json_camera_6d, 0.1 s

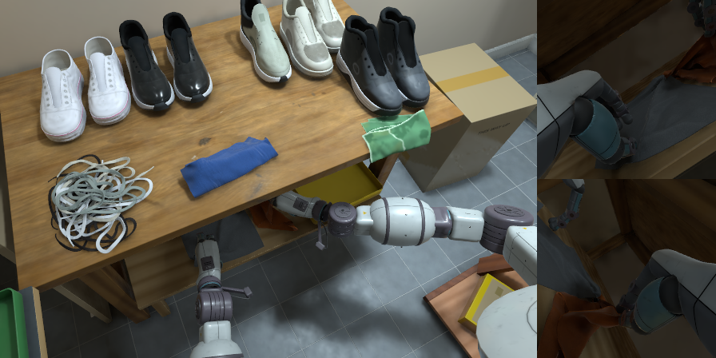R 16 62 1219, -46 -14 88, -78 -41 -47, 0, tips 18 45 154, 31 59 154, 5 62 154. L -189 229 1173, -17 4 98, 24 97 0, 24, tips 21 -37 153, 30 -81 154, 6 -81 155. Base. Camera 1495, 1 -56 -83
{"right": {"position": [0.016, 0.062, 1.219], "rotation": [-0.425, 0.902, -0.077, -0.780, -0.408, -0.474], "gripper": 0.000, "thumb": [0.018, 0.045, 0.154], "index": [0.031, 0.059, 0.154], "middle": [0.005, 0.062, 0.154]}, "left": {"position": [-0.189, 0.229, 1.173], "rotation": [0.954, -0.241, 0.177, 0.245, 0.970, 0.002], "gripper": 0.024, "thumb": [0.021, -0.037, 0.153], "index": [0.030, -0.081, 0.154], "middle": [0.006, -0.081, 0.155]}, "base": [0.000, 0.000, 0.000]}

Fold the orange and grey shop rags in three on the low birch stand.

{"right": {"position": [0.027, 0.054, 1.221], "rotation": [-0.440, 0.891, -0.117, -0.748, -0.435, -0.501], "gripper": 0.000, "thumb": [0.023, 0.065, 0.147], "index": [0.029, 0.049, 0.149], "middle": [0.006, 0.058, 0.152]}, "left": {"position": [-0.181, 0.239, 1.169], "rotation": [0.954, -0.241, 0.177, 0.244, 0.970, 0.000], "gripper": 0.029, "thumb": [0.021, -0.032, 0.154], "index": [0.030, -0.081, 0.154], "middle": [0.006, -0.081, 0.155]}, "base": [0.000, 0.000, 0.000]}
